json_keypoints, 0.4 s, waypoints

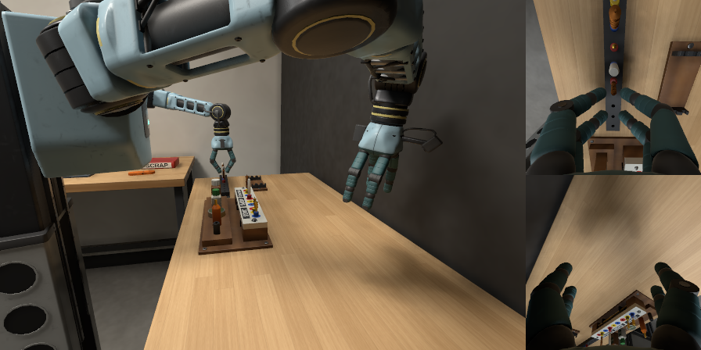R 507 -278 151, -6 12 -99, -91 -41 0, 110, tips 19 -63 131, 19 63 131, -19 63 131, -19 -63 131. L 398 351 81, 0 -1 -100, 96 -27 0, 17, tips 19 16 131, 19 -17 131, -19 -15 131, -19 15 131. Base. Camera 105 -625 309, 42 87 -25, 90 -43 -1
{"right": {"points": [513.7, -292.5, 270.3, 565.9, -251.1, 151.3, 447.4, -304.1, 151.6], "thumb": [19.0, -62.9, 131.4], "index": [18.6, 63.1, 131.1], "middle": [-18.6, 63.1, 130.9], "ring": [-18.6, -63.2, 131.1]}, "left": {"points": [398.1, 352.2, 201.1, 415.7, 346.4, 81.1, 380.1, 356.3, 81.1], "thumb": [18.6, 16.2, 131.0], "index": [18.6, -16.9, 130.8], "middle": [-18.6, -15.5, 131.3], "ring": [-18.6, 15.5, 131.4]}, "base": [0.0, 0.0, 0.000]}

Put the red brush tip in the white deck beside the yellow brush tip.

{"right": {"points": [513.6, -292.4, 270.4, 565.7, -250.9, 151.4, 447.3, -303.9, 151.8], "thumb": [19.0, -62.2, 131.1], "index": [18.6, 63.4, 130.9], "middle": [-18.6, 63.2, 130.8], "ring": [-18.6, -63.8, 131.2]}, "left": {"points": [397.6, 352.3, 188.4, 408.9, 348.3, 68.4, 386.1, 354.6, 68.4], "thumb": [18.6, 8.0, 131.0], "index": [18.6, -10.7, 130.8], "middle": [-18.6, -6.0, 131.4], "ring": [-18.6, 6.0, 131.4]}}
